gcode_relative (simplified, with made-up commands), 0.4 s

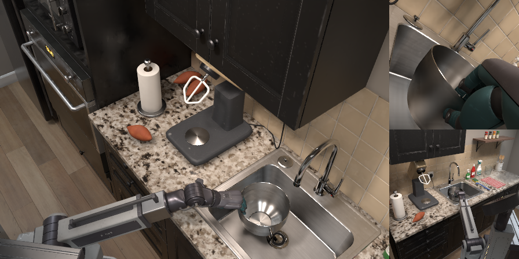R 270 -666 917, 12 -36 -93, 27 -89 38, 0, tips 15 42 121, 20 60 122, 3 51 123, -13 55 119, -28 64 108. Camera -648 -612 2321, 68 9 -73, 14 -99 0

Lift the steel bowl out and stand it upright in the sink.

G91 G1 X0.0 Y0.2 Z-31.2 A0.0 B0.0 C0.0 S0.5
